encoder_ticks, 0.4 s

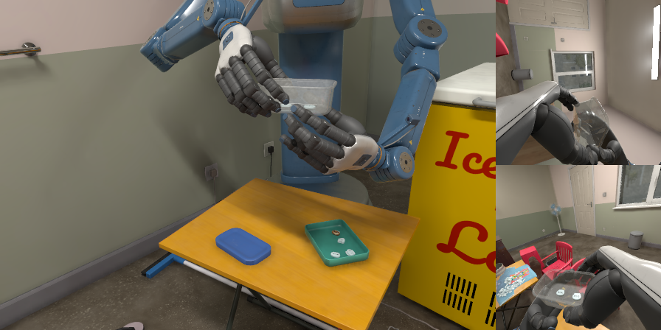R joints 34 40 -38 107 33 -53 77, 820 -145 940, 24 64 -73, 95 -30 5, 67, tips 22 16 177, 30 105 178, 6 104 178, -18 102 172, -39 101 155. L joints 49 5 -79 31 31 68 144, 829 -102 916, -22 -76 62, -96 28 0, 114, tips 22 1 177, 30 -134 178, 6 -134 178, -18 -74 170, -48 -101 160. Torso joints 399. Camera 1567 -162 1105, -92 -8 -39, -6 100 -6
2430,2500,1614,3262,2422,1443,2926,67,22,16,177,30,105,178,6,104,178,-18,102,172,-39,101,155,2602,2104,1151,2400,2400,2825,3691,114,22,1,177,30,-134,178,6,-134,178,-18,-74,170,-48,-101,160,399

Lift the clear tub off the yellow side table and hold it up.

2428,2497,1614,3259,2418,1446,2926,53,23,44,173,30,89,175,6,96,175,-17,99,172,-39,101,155,2602,2103,1151,2399,2400,2826,3691,115,22,1,177,30,-135,178,6,-134,178,-18,-74,170,-48,-101,161,399
